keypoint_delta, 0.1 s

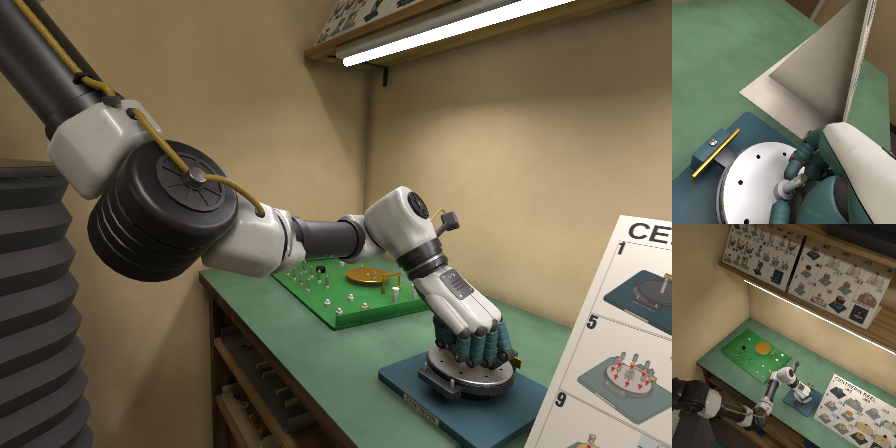R 193 278 471, 11 99 10, 66 0 -75, 11, tips 17 27 105, 18 64 106, 6 44 72, -10 40 63, -21 39 58. Base. Camera 323, 1 19 98, 100 -4 0

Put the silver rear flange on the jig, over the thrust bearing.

R500500500497499503503499497t500497501i499505502m500500502r500500502l500500502 B500500500
